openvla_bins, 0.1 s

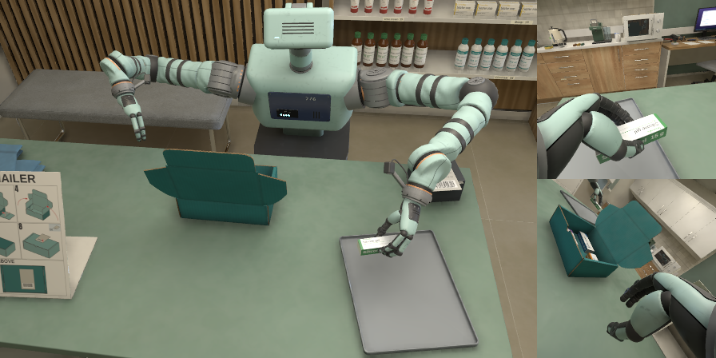R -364 -128 1419, 13 87 47, 34 40 -85, 35, tips 13 15 104, 18 63 105, 4 63 105. L 251 142 1105, -60 63 49, -13 -69 72, 25, tips 13 -20 104, 18 -57 105, 4 -58 105. Base. Camera 967, -4 -75 -67

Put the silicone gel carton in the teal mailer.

128 128 128 128 128 128 112 128 128 128 128 128 128 128 128 128 122 112 143 130 131 130 31 128 128 128 128 128 128 128 128 128 128 128 128
